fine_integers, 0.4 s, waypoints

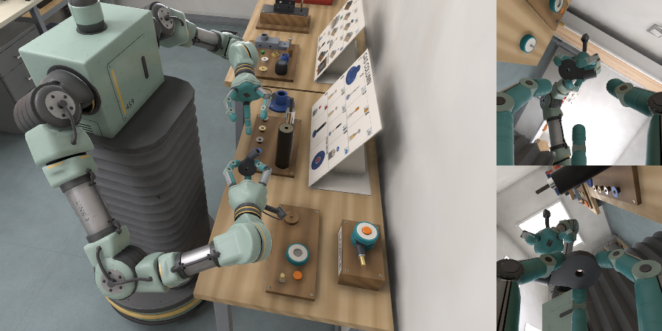R 423 -56 190, -31 94 -13, -78 -33 -54, 40, tips 0 -27 145, 24 15 146, -25 14 146. L 385 67 243, 37 -90 -25, 84 20 51, 71, tips 0 44 147, 38 -22 147, -37 -22 147. Base. Camera 606 -632 836, -21 66 -72, 95 31 1
42335,-5631,19032,-17009,6039,9662,3979,0,-2707,14538,2390,1488,14571,-2458,1435,14606,38507,6665,24270,14149,11913,-4380,7121,0,4358,14654,3771,-2214,14680,-3747,-2212,14670,0,0,0

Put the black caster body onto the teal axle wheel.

40748,-5822,19463,-15440,3987,9310,2492,0,-500,13484,-766,-82,12771,667,-392,12709,38327,1283,21082,10041,14380,-9422,7108,0,4345,14655,3738,-2206,14678,-3720,-2205,14669,-19,-20,-3
